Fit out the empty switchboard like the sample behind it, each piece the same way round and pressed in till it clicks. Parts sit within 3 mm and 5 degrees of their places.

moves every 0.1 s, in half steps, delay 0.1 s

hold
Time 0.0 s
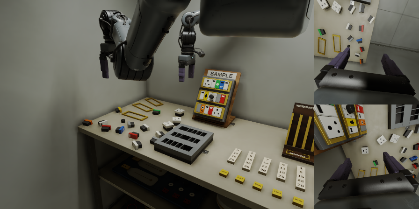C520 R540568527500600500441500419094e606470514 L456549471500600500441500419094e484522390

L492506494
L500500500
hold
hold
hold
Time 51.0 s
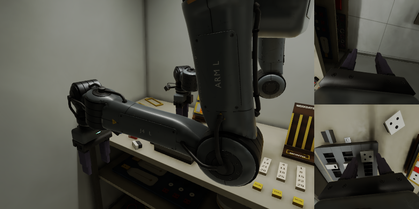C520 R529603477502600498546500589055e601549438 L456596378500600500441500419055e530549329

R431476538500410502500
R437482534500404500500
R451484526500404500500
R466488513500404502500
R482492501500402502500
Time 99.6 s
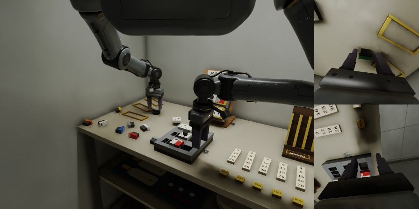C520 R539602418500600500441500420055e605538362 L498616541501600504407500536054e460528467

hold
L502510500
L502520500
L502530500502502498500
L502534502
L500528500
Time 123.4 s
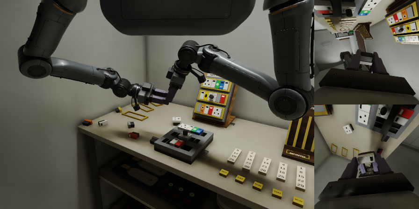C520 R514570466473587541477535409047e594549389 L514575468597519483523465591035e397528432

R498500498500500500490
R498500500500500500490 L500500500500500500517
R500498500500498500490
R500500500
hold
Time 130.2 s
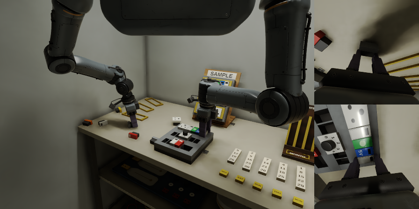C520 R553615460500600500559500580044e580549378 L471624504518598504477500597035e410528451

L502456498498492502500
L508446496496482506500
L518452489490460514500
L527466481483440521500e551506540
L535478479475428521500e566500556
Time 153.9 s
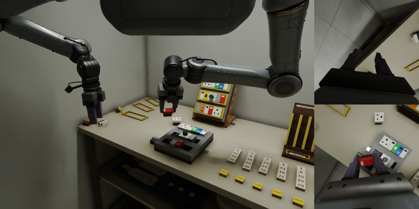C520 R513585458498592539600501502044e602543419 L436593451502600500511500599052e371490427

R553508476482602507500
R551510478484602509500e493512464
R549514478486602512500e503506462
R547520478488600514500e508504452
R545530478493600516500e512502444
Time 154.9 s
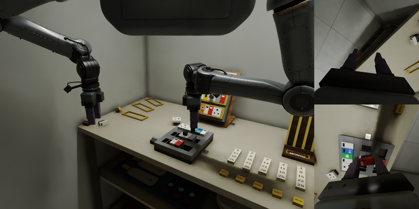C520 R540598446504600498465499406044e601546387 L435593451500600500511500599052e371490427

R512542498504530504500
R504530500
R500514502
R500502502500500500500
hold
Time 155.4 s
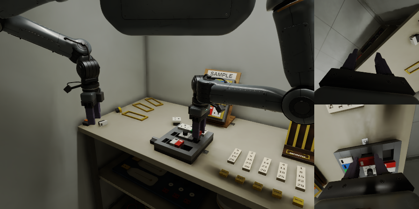C520 R543608446500600500441500419044e595546376 L435593451500600500511500599052e372490427

hold
hold
R500500500
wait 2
R500504498502500500500
R500510496
R500516496
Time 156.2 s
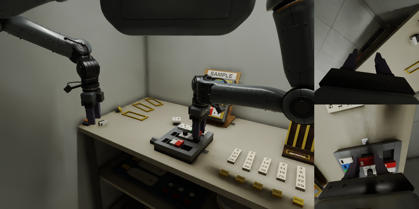C520 R543608445500600500441500419044e594546376 L435593451500600500511500599052e372490427

R498518500
R500522502
R500526500
R500530500
R500530500
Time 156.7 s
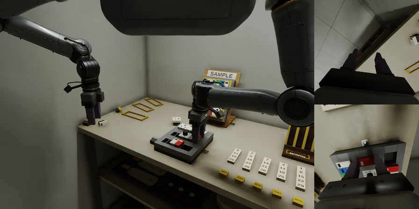C520 R543614445500600501441500419044e590547373 L435593451500600500511500599052e372490427

R500530498
R500530498
hold
hold
R500518498
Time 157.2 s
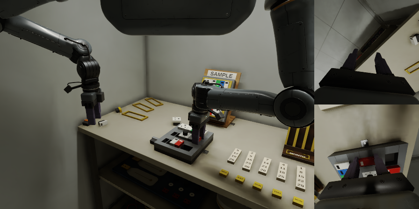C520 R543615445499600500441500419044e587547371 L435593451500600500511500599052e372490427

R500510498
R500504498
R500498498
R500496498
hold
hold
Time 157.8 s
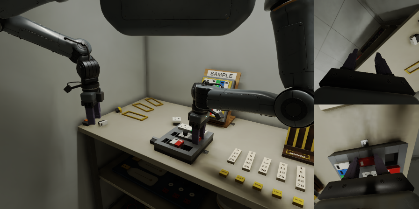C520 R543615445500600500441500419044e588547372 L435593451500600500511500599052e371490427

R500496498500500500511
hold
hold
hold
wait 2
R500494500
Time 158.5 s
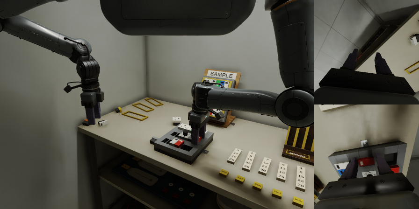C520 R543614445500600500441500419055e588547372 L435593451500600500511500599052e372490427

R500482500
R500466508500494500500
R497456520500482500500e536504547
R489460540500460498508e512510554
R480478567500436498500e472514547
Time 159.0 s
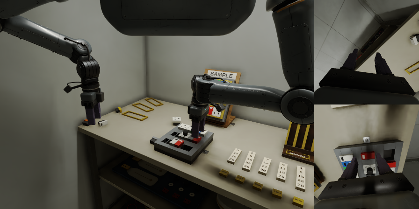C520 R543607448500600501450501414055e594547378 L435593451500600500511500599052e371490427

R475492587500416500500e440518546
R471500597500406500500
R474502601500402500500
R476504601500402500500
R473506599500402500500
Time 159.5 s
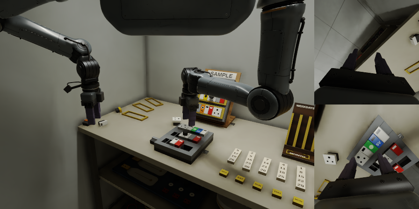C520 R536605473500600500532500405063e580551392 L435593451500600500511500599052e372490427

R472504601500400500500
R474504601502402500500
R475506597502404500500
R479514583500416500500
R482524563500438500500
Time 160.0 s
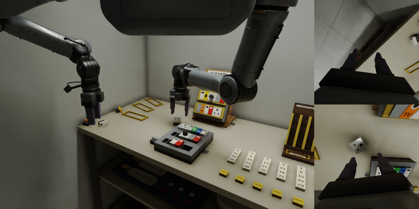C520 R528607501500600500595500470063e565548416 L435593451500600500511500599052e372490427

R489530538502462502500
R496530514502484502500
R500520502
R500508500
hold
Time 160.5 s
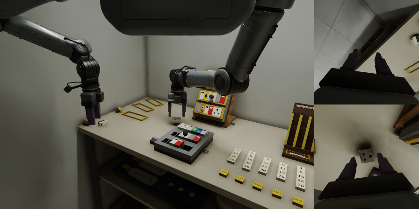C520 R526614508500600500600500494063e563545427 L435593451500600500511500599052e372490427

hold
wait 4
R502508500
R502514500500500498500
R502520500
R500526500
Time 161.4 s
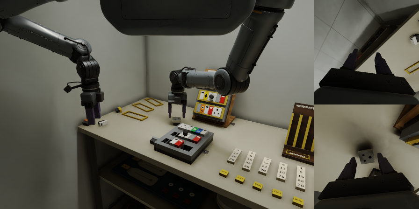C520 R527615508500600500600500494063e564544427 L435593451500600500511500599052e372490427

R500522498
R500512500500500500460
R502506500500500500460
R500502502500500500460
R500500500
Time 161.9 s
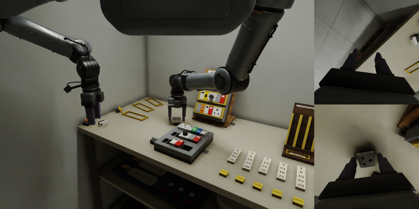C520 R527620508501600500600499494063e564544428 L435593451500600500511500599052e372490427

hold
R500500500500500500460
R500500500500500500490
R500500500500500500490
R500498500500500500490
R500488500
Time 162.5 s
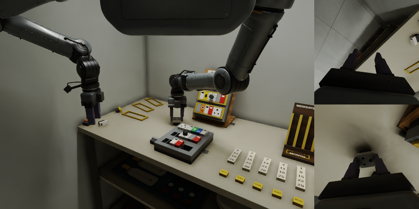C520 R527620508501600500600499494044e564544428 L435593451500600500511500599052e372490427

R500472498
R502450492500498500500
R501434478498492500500
R502428450498480500500
R501430422500470500500
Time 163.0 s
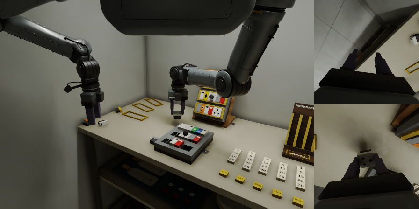C520 R527607504500600500600500499044e564546424 L435593451500600500511500599052e372490427

R504438398500462500500e505524404
R506448384498456498500
R504464374498452498500
R504480372498450500500
R503496368498448500500
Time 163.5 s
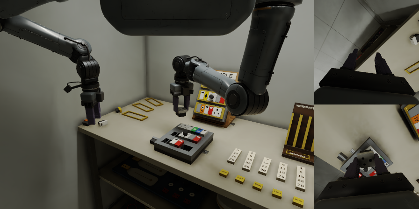C520 R528593474500600501593499537044e565551397 L435593451500600500511500599052e371490427

R505508368498448498500
R506526374498450500500
R504542384498454500500
R503552406498464500500
R502554434498474500500
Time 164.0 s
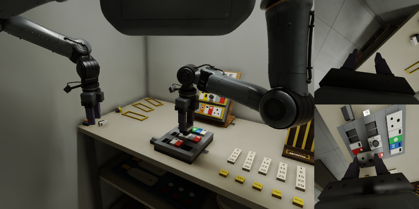C520 R529599440501600501566499575044e578548370 L435593450501600500511500599052e371490427

R499544464498486502500
R500530486
R500516498500500500500
hold
R500500500
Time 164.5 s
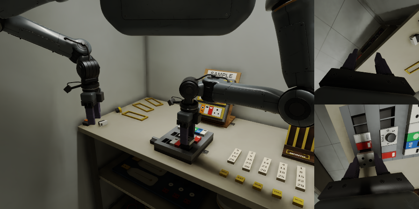C520 R530608433501600500559500581044e590546371 L435593451500600500511500599052e371490427

hold
hold
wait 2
R498506500
R498512500
R498516500500500502500
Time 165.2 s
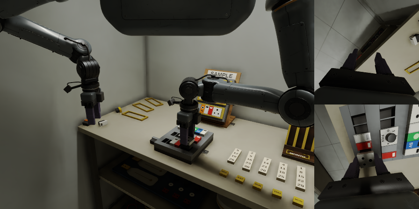C520 R529608433501600500559500581044e591546372 L435593451500600500511500599052e371490427

R500518500
R500522500
R500524500
R500526500
R500526498
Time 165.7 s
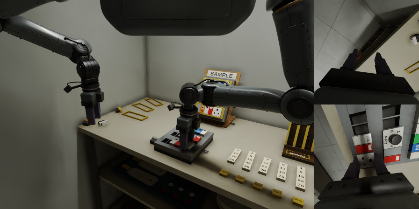C520 R529614433500600500559500581044e594547376 L435593451500600500511500599052e371490427

R500526500
R502530498
R502532498
R502530498
R500522498
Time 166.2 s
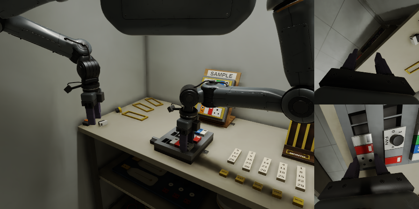C520 R529615433500600500559500581044e595546378 L435593451500600500511500599052e372490427

R500512498
R500510500
hold
hold
hold
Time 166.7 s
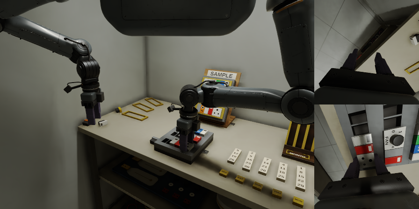C520 R529615433500600500559500581044e595547377 L435593451500600500511500599052e371490427

R500504500
R502498500
R502496500
hold
hold
R500496500500500498511 L503504520500488498495
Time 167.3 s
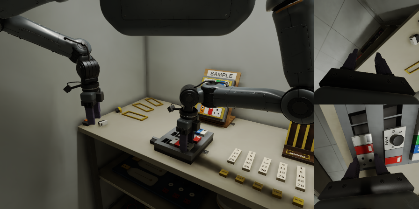C520 R529615433500600500559500581044e595547377 L435593451500600500511500599052e371490427

L506510544500474496500
L509514580500454492500
L510518610502436490500
L512522628504426488500e527544533
L513524634506422488500
